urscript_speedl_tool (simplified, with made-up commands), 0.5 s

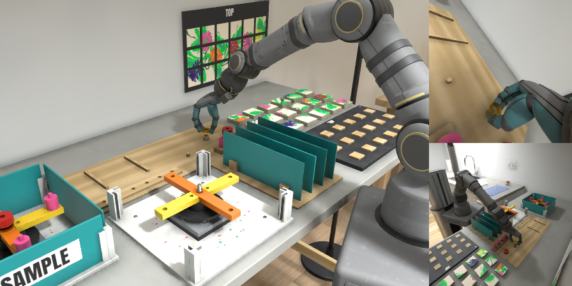R -24 444 1013, 0 100 0, -86 0 51, 20, tips 13 23 104, 20 56 105, 5 54 105. Base. Camera 478, 0 43 90, 100 0 0

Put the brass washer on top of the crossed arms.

speedl(in_tool([0.192, -0.109, -0.067, 0.01, -0.01, -0.16]), a=5)
rq_move(240)
set_thumb([0.000, 0.000, 0.000])
set_index([0.000, 0.000, 0.000])
set_middle([0.000, 0.000, 0.000])
set_base([0.000, 0.000, 0.000])
